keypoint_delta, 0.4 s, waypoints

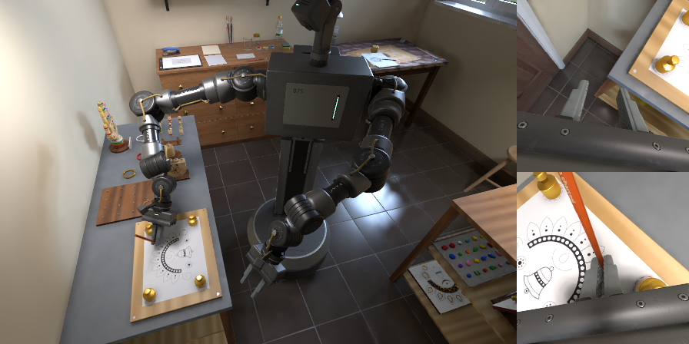R -360 845 495, -17 76 -62, -97 0 26, 5. L -14 783 311, -47 80 -37, -62 0 79, 42. Base. Camera 883, 1 70 71, 100 -1 0

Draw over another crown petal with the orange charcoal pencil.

R516501499496501502506501499 L500500500 B500500500
